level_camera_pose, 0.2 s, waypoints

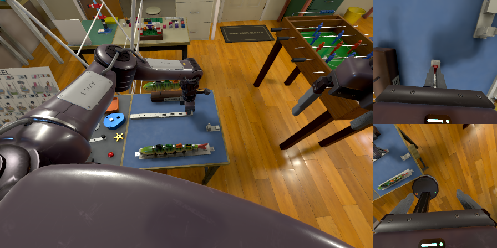R 308 269 181, 0 100 0, 95 0 -30, 110. L 12 665 478, 0 100 0, 7 0 -100, 5. Base. Head 18 59. Camera 1498, 0 86 51, 100 0 0
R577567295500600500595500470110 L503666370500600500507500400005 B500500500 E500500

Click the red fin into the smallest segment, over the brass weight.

L503665369500600500507500400000
